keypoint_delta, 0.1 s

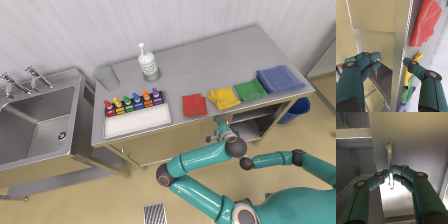R 212 1033 442, -25 10 96, -97 0 -25, 5, tips 0 -14 146, 12 7 145, -12 9 145. L 109 751 346, -12 71 69, -13 -70 70, 49, tips 0 34 145, 12 -33 147, -12 -33 147. Base. Camera 1665, -15 85 51, 98 18 0

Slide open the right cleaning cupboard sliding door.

R467498493487500496497500498t500520490i500489495m500490496 L499500500500497503502503497t500500500i500500500m500499500 B500500500
